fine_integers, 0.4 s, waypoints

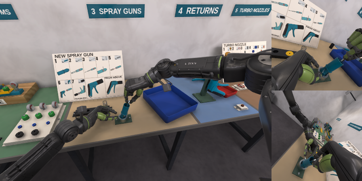R 537 -72 914, 10 29 -95, 3 96 29, 0, tips 15 38 124, 16 55 126, 7 45 63, -10 43 56, -22 41 51. L 543 5 828, 5 -89 -45, -100 -5 -2, 6, tips 14 -32 124, 16 -62 126, 6 -44 74, -10 -40 66, -22 -39 60. Base. Head -11 35. Camera 109 -17 1284, 80 -16 -58, -20 -98 0
53650,-7166,91369,603,30148,4482,0,1534,3775,12411,1613,5486,12565,675,4545,6267,-1004,4319,5556,-2180,4135,5095,54271,481,82814,15879,-15249,9902,569,1448,-3236,12408,1578,-6228,12588,602,-4382,7431,-985,-4043,6586,-2152,-3887,5963,0,0,0,-1993,6196

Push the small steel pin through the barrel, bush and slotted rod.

53707,-7227,91401,718,30199,4479,35,1583,4571,12180,1791,4670,12262,673,4456,6305,-1018,4350,5536,-2138,4133,5094,53215,83,82721,17962,-13519,11183,626,1463,-3080,12367,1558,-6268,12534,599,-4374,7288,-988,-4044,6565,-2122,-3895,5986,-6,-37,-1,-1985,6200
